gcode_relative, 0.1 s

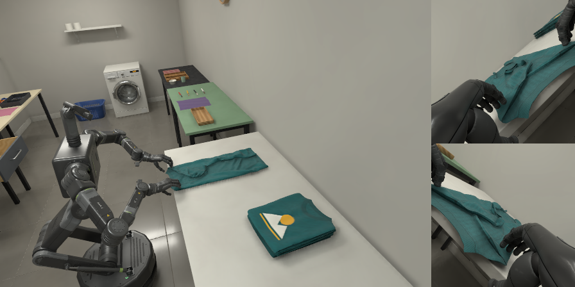R 490 -114 813, 49 18 -85, 80 29 53, 56, tips 15 12 124, 21 82 125, 4 83 125, -13 83 122, -28 84 109. L 484 127 815, 50 -18 -85, -80 29 -53, 56, tips 15 -11 124, 21 -82 126, 4 -82 125, -13 -83 122, -27 -85 109. Base. Camera 447 -1376 1817, 22 84 -50, 95 -29 -7

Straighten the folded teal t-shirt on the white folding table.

T1 G91 G1 X0.0 Y-0.1 Z-3.5 A0.0 B0.0 C0.0 S56.1
T2 G91 G1 X0.2 Y-0.1 Z-2.8 A0.0 B0.0 C0.0 S56.2
